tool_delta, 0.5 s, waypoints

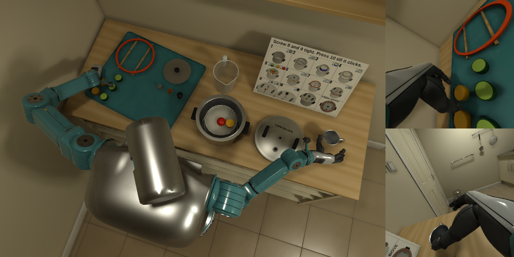R 529 1239 312, 55 45 71, 79 0 -61, 92, tips 15 -7 124, 21 101 125, 4 100 125. L -546 1344 701, -21 98 -2, 10 0 -100, 34, tips 15 -13 125, 15 -81 125, 6 -44 74. Base. Camera 1395, -5 95 30, 100 5 0

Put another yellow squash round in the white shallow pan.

R500500500500500500501t500499500i500500500m500500500 L505500524500500500501t500500500i500500500m500500500 B500500500
